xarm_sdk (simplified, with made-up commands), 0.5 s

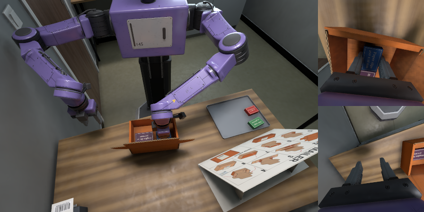R 477 -273 976, 0 0 -100, -9 100 0, 50. L 509 30 867, -1 0 -100, 100 7 -1, 44. Base. Camera 839 37 1579, -57 -2 -82, 3 100 -5
right.set_servo_cartesian([477.2, -272.6, 975.6, -180.0, 0.2, -175.0])
right.set_gripper_position(454)
left.set_servo_cartesian([508.7, 30.4, 867.3, -179.4, 0.0, 94.1])
left.set_gripper_position(401)
base.move(0.0, 0.0, 0.0)

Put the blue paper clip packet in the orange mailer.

right.set_servo_cartesian([476.7, -273.1, 975.6, -180.0, 0.2, -175.0])
left.set_servo_cartesian([508.4, 30.0, 858.0, -179.7, 0.2, 94.2])
left.set_gripper_position(377)
